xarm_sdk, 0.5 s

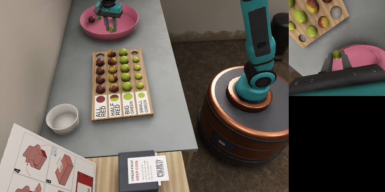R 853 -43 96, 0 0 -100, 98 -21 0, 26. Camera 703 902 721, -1 -64 -77, -100 1 0
arm.set_servo_cartesian([852.8, -42.9, 95.7, 179.9, 0.1, 78.1])
arm.set_gripper_position(200)

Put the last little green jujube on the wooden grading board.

arm.set_servo_cartesian([753.7, 42.0, 79.0, 180.2, 0.0, 78.1])
arm.set_gripper_position(179)
